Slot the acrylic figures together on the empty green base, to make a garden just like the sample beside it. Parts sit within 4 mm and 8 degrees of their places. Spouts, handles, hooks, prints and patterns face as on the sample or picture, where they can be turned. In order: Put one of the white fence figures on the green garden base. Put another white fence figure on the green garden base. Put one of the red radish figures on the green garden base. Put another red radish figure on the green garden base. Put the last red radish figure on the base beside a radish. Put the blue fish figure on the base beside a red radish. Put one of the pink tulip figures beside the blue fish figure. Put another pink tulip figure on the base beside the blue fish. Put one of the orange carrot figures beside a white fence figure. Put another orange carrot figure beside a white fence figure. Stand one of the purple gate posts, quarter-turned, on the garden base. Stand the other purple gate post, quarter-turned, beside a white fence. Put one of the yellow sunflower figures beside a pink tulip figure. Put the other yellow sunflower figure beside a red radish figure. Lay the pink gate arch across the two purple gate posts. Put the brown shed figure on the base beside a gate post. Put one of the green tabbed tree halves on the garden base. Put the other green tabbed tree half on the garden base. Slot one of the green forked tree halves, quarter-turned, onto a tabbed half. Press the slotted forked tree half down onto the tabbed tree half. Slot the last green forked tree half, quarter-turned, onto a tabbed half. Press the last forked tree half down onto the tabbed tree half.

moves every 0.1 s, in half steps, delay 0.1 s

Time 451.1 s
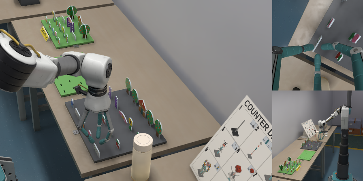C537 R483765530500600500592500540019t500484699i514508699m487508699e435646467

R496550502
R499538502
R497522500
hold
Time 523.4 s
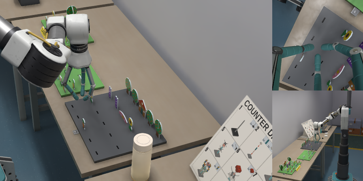C537 R466757574501600499591499541019t500484700i513508700m487508699e447660489

R522544410
R512556439500502500500
R505554470
R499542489
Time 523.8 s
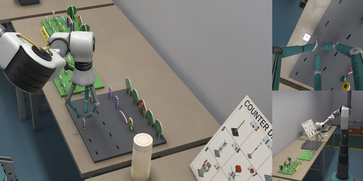C537 R469765562500600500592500540019t500484700i513508700m486508699e443659482

R498524499
R497510500500500500500
hold
hold
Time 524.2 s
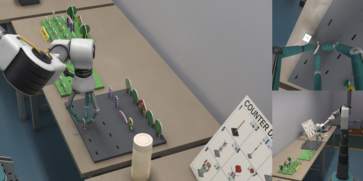C537 R469769562500600500592500540019t500484700i513508700m486508699e443660482

hold
R497500500t500505500i495497500m504497500
R497502500
Rt500505500i495497500m504497500
Rt500505500i495497500m504498500
